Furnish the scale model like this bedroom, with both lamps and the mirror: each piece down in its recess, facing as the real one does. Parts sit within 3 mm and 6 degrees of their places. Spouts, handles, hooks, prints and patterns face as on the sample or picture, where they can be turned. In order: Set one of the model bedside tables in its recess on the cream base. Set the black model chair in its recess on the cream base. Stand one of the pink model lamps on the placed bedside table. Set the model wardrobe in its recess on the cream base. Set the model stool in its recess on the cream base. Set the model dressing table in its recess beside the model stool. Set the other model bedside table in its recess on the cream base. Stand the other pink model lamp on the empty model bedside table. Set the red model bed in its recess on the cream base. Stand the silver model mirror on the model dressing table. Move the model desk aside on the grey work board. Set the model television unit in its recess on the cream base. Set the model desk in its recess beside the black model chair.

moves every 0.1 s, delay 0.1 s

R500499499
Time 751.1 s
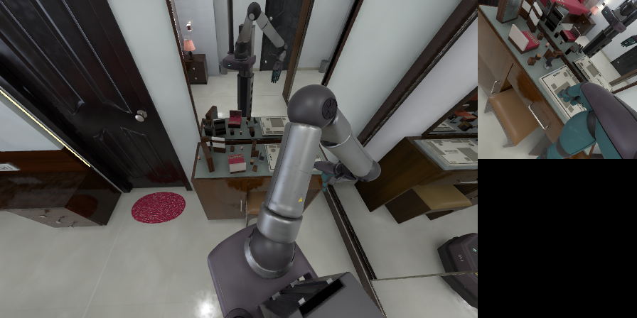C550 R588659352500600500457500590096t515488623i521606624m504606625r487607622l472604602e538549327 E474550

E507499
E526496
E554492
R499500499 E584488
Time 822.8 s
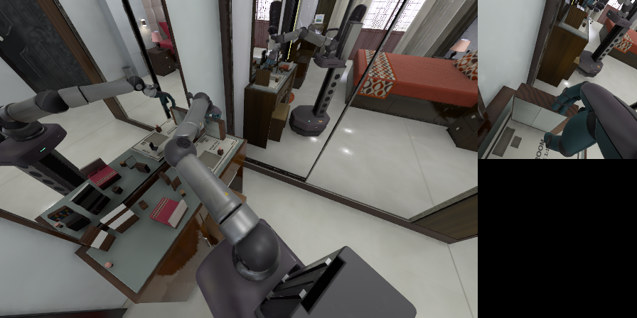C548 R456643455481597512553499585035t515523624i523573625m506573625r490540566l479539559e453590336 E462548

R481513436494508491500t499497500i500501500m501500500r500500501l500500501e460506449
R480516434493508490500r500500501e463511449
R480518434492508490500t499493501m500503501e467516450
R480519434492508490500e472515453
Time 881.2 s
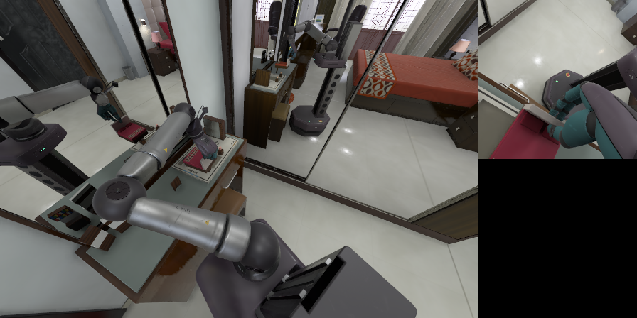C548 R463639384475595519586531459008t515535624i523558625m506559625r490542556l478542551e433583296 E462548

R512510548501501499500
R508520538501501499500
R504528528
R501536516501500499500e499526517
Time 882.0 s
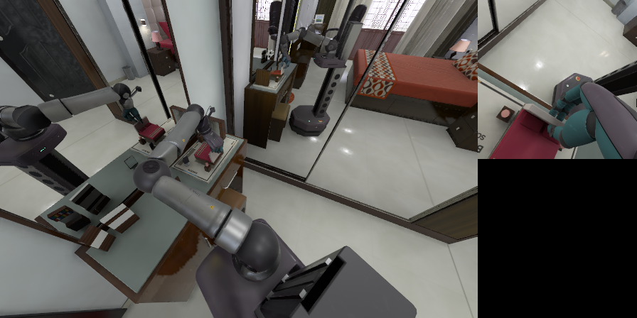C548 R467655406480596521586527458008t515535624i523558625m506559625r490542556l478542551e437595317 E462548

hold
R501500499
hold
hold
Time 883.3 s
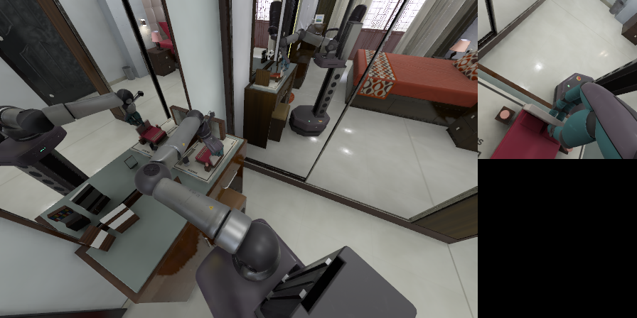C548 R467660406482596522586526456008t515535624i523558625m506559625r490542556l478542551e436598317 E462548

R499499502499493501500
R499499503498493502500
R499500505496495502500
R500501506495497503500
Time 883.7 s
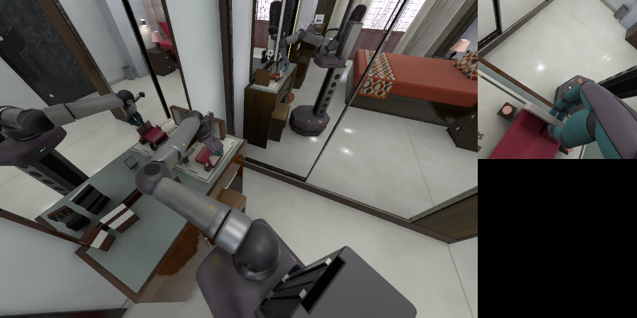C548 R466661406481596519589525461008t515535624i523558625m506559625r490542556l478542551e436598318 E462548

R500502507494499504500
R501502506493502504500
R501502505495505504500
R500501502498508503500
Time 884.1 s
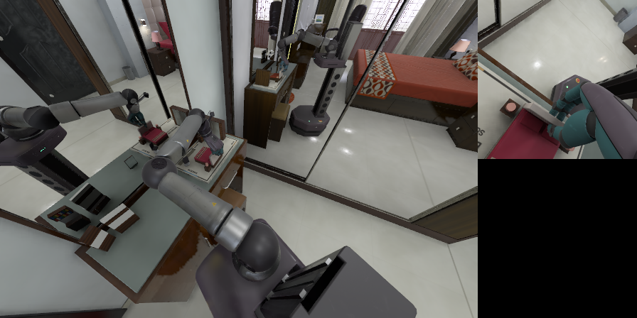C548 R465662408477597512588525461008t515535624i523559625m506559625r490542556l478542551e440598323 E462548

R500501500501507503500
R498500499502502503500
R500501499503499503500
R502503498503498504500
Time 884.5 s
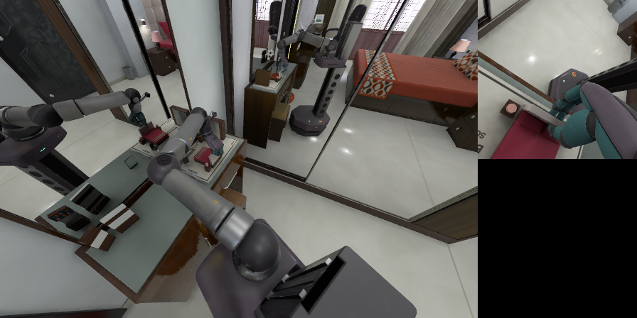C548 R465663409476596512585527454008t514535624i523558625m506559625r490542556l478542551e441597325 E462548

R504504497503499505500
R505505497503500506500
R505504497503500505500
R504503498502500504500
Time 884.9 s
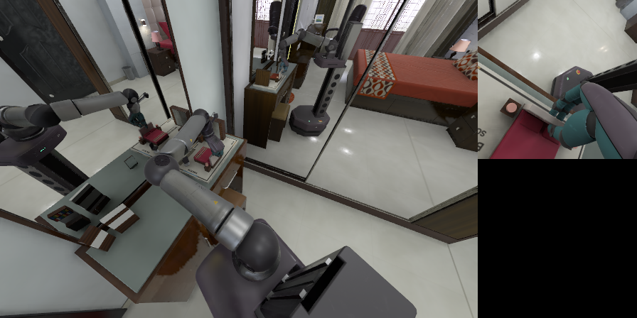C548 R465665409471595515584533457008t515535624i523558625m506559625r490542556l478542551e440596324 E462548

hold
R502499499
hold
hold
R501500499t501514496i499494498m500495498
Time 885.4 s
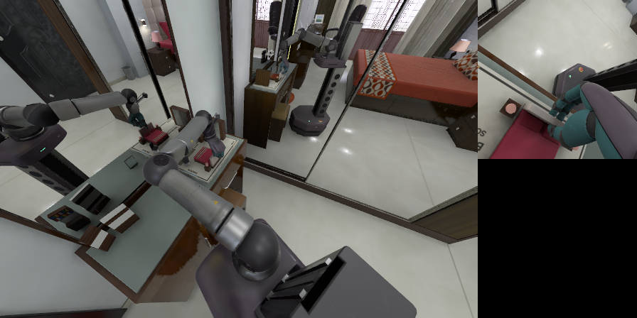C548 R466665408468593516583536457008t515535624i523558625m506559624r490542556l478542551e440595323 E462548

Rt500502500i500499500m500499500
R501499499t500498500i500502500m500502500
Rt500497499i500504500m500504500
Rt500493499i500507500m500508500r500499501l500499501
R501498499t500493499i500507500r500497503
R500495497500500500500t500495500i500504500m500503500r500498506l500499504
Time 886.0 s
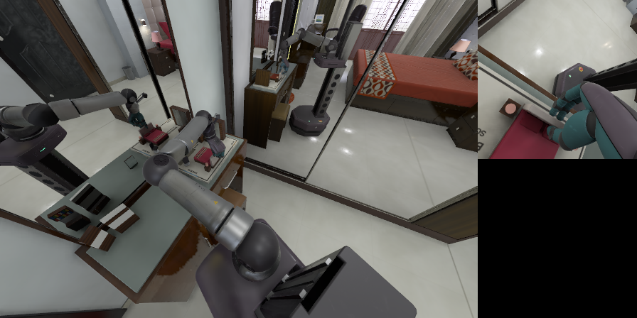C548 R466665408468593516583536457017t514531624i523562625m506563624r490542556l478542551e440595323 E462548

R498492494499499499500t500499500l501497505e497501496
R495487486497499498500m500500501l501499506
R492483478495499498500t501501500i500501500m500501500r500500505l501499505
R487481470493498497500t501506499i500498500m500498500r500500503
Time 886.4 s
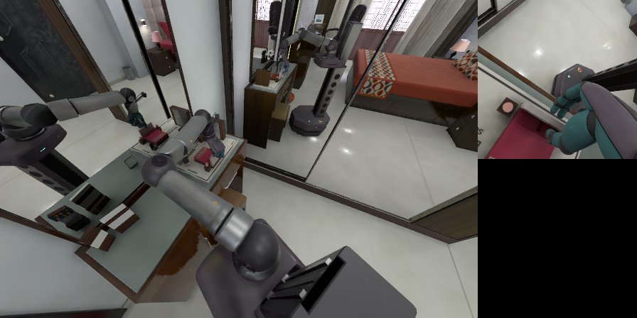C548 R465663406469594515584535457025t514526624i523566625m506567625r490540562l479539556e439595322 E462548

R482482465491498497500t501500500i500501500m501500500r500500503l500500502
R474487462489497496500t501507499i500497499m500496499r500501500l500500499e490496479
R466491461488498496500t500498501i500501500m500501500r500500501l500500501e490500480
R458498462487498495500t500506499i500497500m500497499r500500499l500500499e491503482
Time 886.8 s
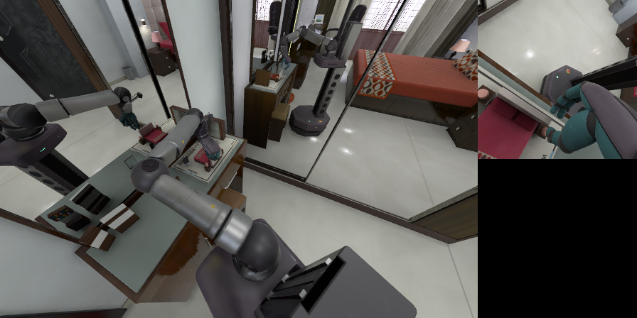C548 R460658395472596505586528456021t515529624i523566625m507566625r490540565l479539559e437591315 E462548

R452503463487498495500t499497501i501501501m500501501r500500501l500500501e496495487
R448508465487498495500e501490494
R445510467487498496500i500501500e504490501
R446512470487498496500e507493509
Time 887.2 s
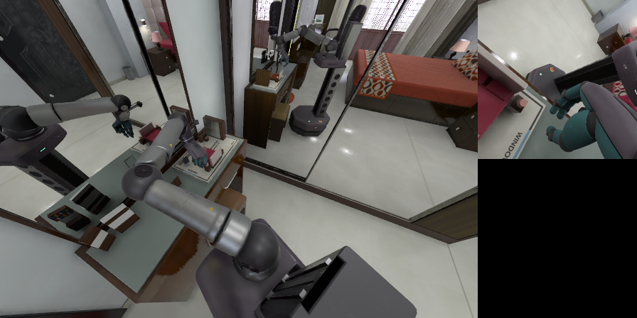C548 R444658382478597490588516455020t515530624i524566625m506565625r490540566l478539560e435590309 E462548

R448513473488498497500t500499500e507500515
R452513477490499497500e507505518
R458513480491499498500e505512518
R467510485493500499500e504513516
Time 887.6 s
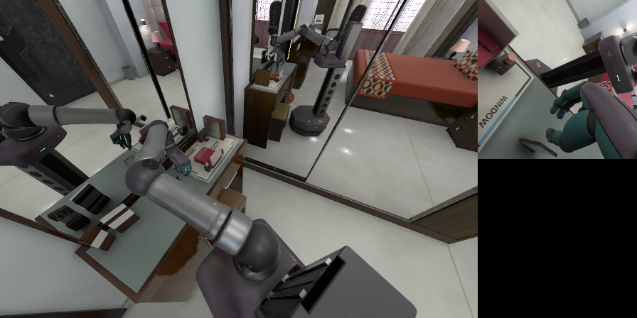C548 R426663372483596476589505456022t515528624i523566625m506565625r490540566l478539560e437589313 E462548

R477508490495500499500e505511516
R487504494e505505512
Re504501508
hold
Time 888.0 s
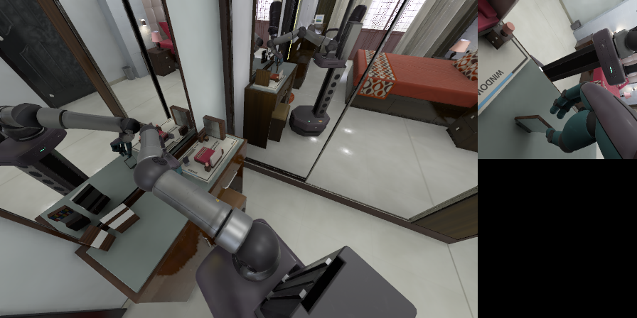C548 R416666367485594470590500456022t515528624i523566625m506565625r490540566l478539560e438592318 E462548

hold
hold
R501505500500499501500
R501509500
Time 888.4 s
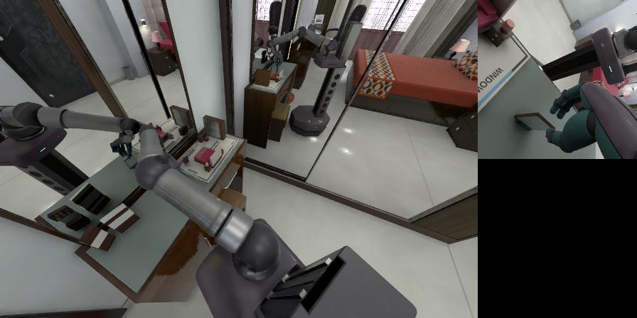C548 R416666367485594470590500456022t515528624i523566625m506565625r490540566l478539560e439592319 E462548

R501513500499499500500
R502513500t500505500i500496500m500495500
R502511500
R501508500t500505500i500496500m500495500
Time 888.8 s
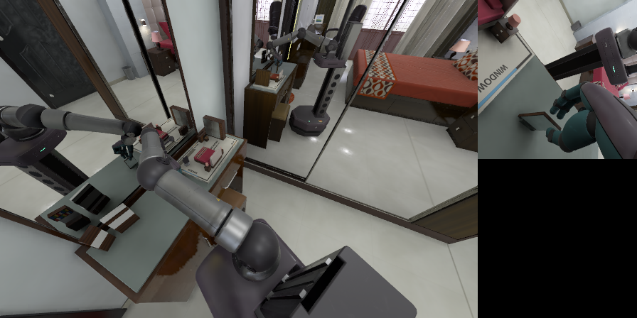C548 R416670367485594469590500457018t515530624i523564625m506563625r490540566l478539560e438594319 E462548

R501505500t500504500i500496500m500495500
R501503500t500504500i500496500m500495500
Rt500504500i500496500m500495500
R501501499t500504500i500495500m500494500
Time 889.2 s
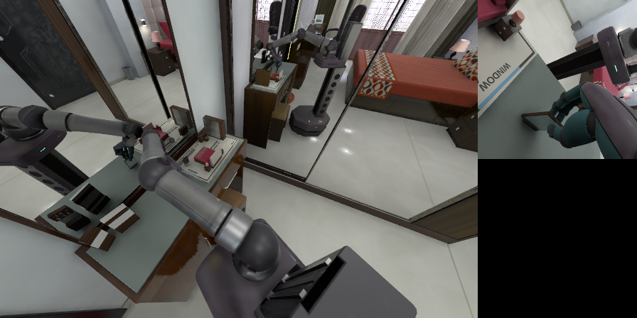C548 R415672367485594469590500457007t515535624i523559625m506557626r490540566l478539560e438596320 E462548

Rt500505500i500495500m500494500
Rt500500499i500495500m500500499
Rt500500499
Rt501508498i499498499m500495498r500500499l500500499
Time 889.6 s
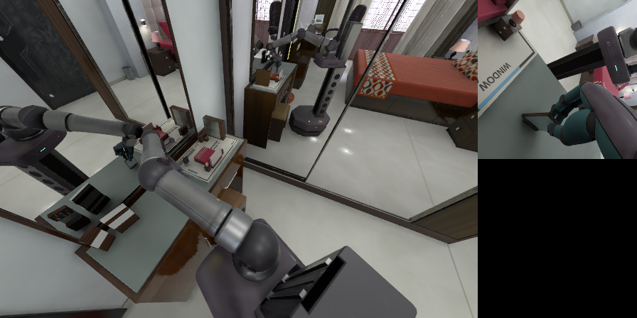C548 R415672367485594469590500457004t515536625i524554626m506554626r490540566l478539560e438596320 E462548

R502496500t501514496i499496498m499492498r500500497l501500497
R502491500t502518494i499495497m499491497
R502484500i499494497r500500497l501501497
R501479500t502516495r500500497l501500497
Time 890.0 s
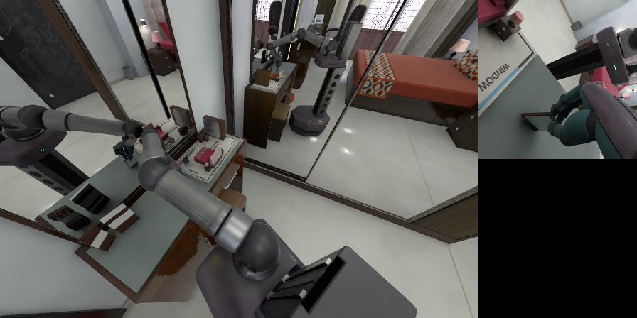C548 R416671367485594469590500457001t515538624i524554625m506553626r490540563l479539557e438595320 E462548

R501483500m499491495r500500497
Rt501515495i498493498r500500497l500500498
hold
Rr500501497l500500498
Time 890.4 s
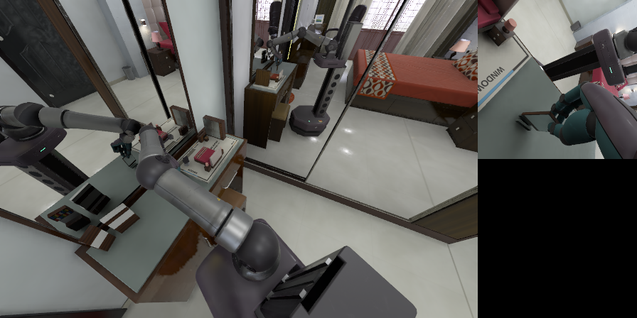C548 R415666367485594469590500457001t515538625i524555625m506553626r490540560l479539554e439593319 E462548

hold
Rl500501498
R503497500500498501500r499501498
R505495501500496500500
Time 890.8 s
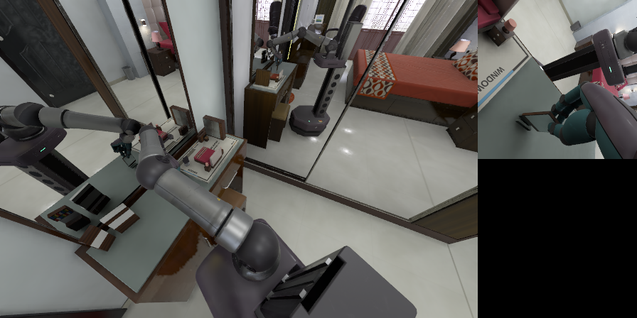C548 R416666367485594469590500457001t515538625i523555626m505553626r490541558l479540552e439593319 E462548

R508493502500492500500
R510492504500488499500r500502499l500501499
R512492505501484499500
R514492507501482499500
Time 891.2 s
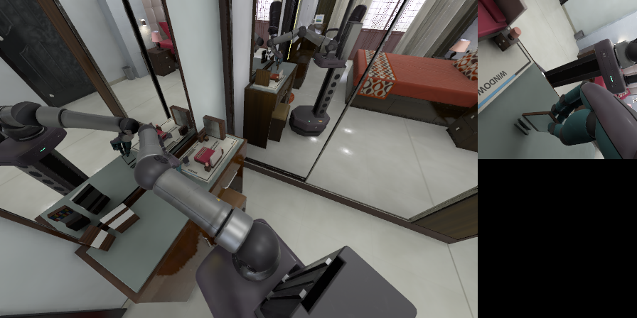C548 R418664368489594467594500466001t515538625i523555626m505553626r490542556l478541551e439591318 E462548

R515492509501479499500
R517492511501478499500
R517492513501476498500
R517491513501476498500
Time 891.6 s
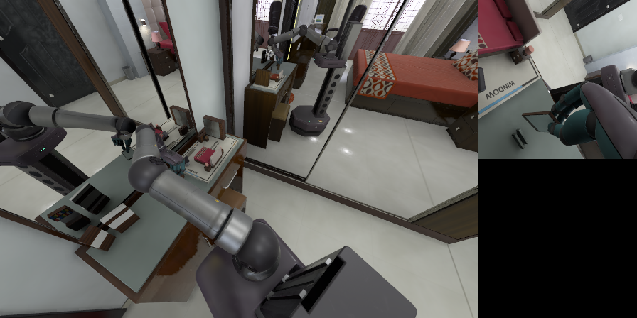C548 R423662371498594467599499490001t515538625i523555626m505553626r490543556l478541551e438589315 E462548

R517492515501476498500
R517492516501476498500
R517492518501475498500t500514495m500491495
R516492519501475498500
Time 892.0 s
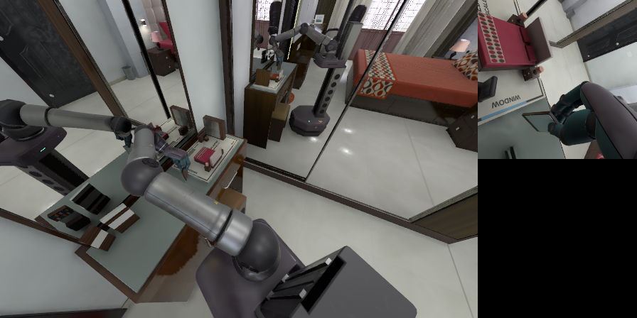C548 R429659377509594469598497518001t515538625i523555626m505553626r490543556l478541551e437586310 E462548

R515492520502475498500
R515491521502476498500
R514492522502476498500
R512492523502476498500
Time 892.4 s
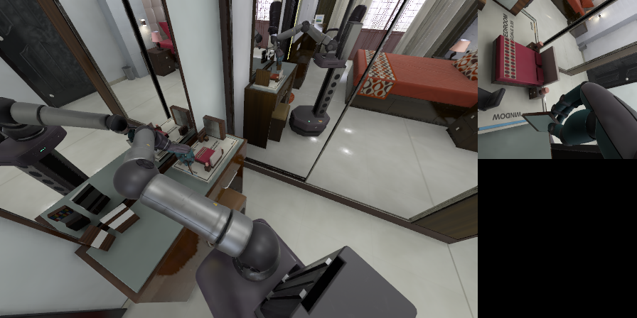C548 R434657384520595474589494546001t515538625i523554626m506553626r490543556l478541551e437582306 E462548

R511492524502476498500
R509492525503476499500e501491490
R508492526503475499500
R508492527503475499500
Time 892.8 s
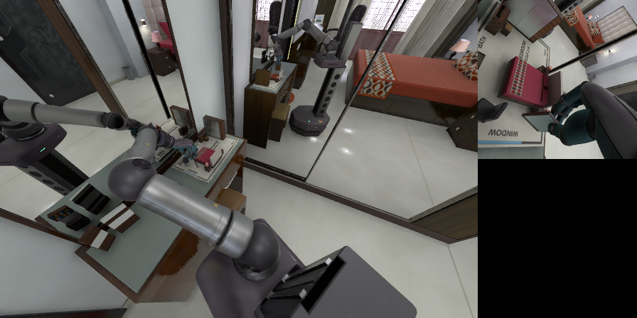C548 R438654393528595483572491569001t515538625i523554626m506553626r490543556l478541551e437578303 E462548

R507493528503476498500
R506493528503476499500
R505493529503476499500
R504493529503476499500
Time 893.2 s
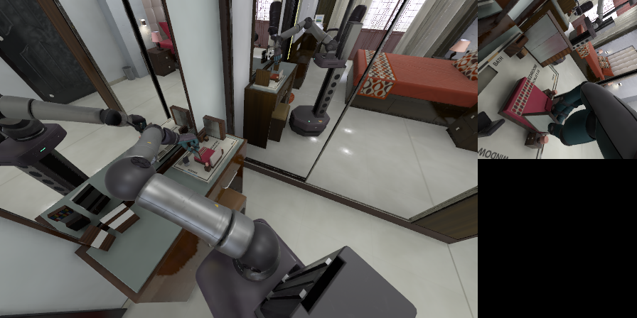C548 R440652403533594494549488586001t515538625i523554626m506553626r490543556l478541551e439575302 E462548

R504493529503476499500
R503494530503475500500
R503494530503475500500
R503494530503476500500
